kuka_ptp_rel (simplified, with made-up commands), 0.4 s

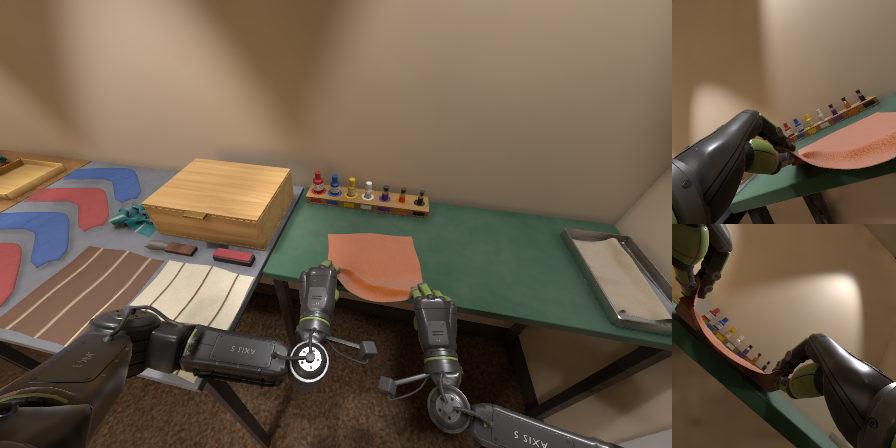R joints 31 41 -85 108 -73 -70 103, 480 -109 41, 90 3 -43, 42 19 89, 0, tips 16 38 126, 25 51 126, 8 51 127, -10 42 56, -22 41 51. L joints 44 33 -93 112 -49 -89 107, 490 90 53, 81 -1 -58, -58 -13 -81, 0, tips 16 -38 126, 24 -51 126, 7 -50 127, -10 -43 56, -22 -42 50. Torso joints 390. Base. Head 10 42. Camera 104 14 566, 73 13 -67, 18 -98 0

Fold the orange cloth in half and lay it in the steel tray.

R: PTP_REL {A1 2.76, A2 0.97, A3 3.69, A4 7.92, A5 14.80, A6 1.03, A7 -13.11}
L: PTP_REL {A1 4.91, A2 2.07, A3 4.23, A4 6.39, A5 13.57, A6 2.21, A7 -8.52}
